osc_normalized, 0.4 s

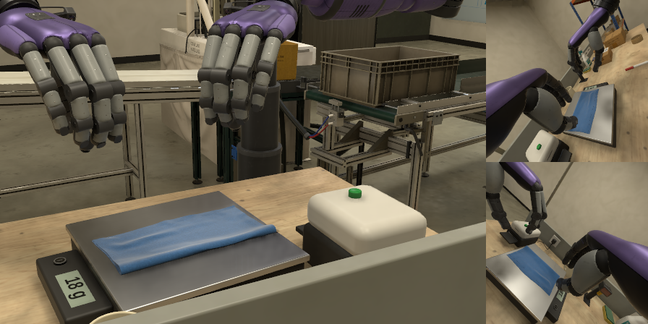R 705 -660 239, 35 13 -93, 87 32 38, 51, tips 26 43 218, 36 120 219, 7 120 219, -22 121 213, -48 124 191. L 694 -422 240, 25 -29 -93, -59 71 -38, 50, tips 27 -43 217, 37 -120 220, 7 -120 219, -22 -121 213, -48 -124 191. Camera 1605 -826 504, -85 41 -34, 43 90 0

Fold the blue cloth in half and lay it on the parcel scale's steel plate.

done
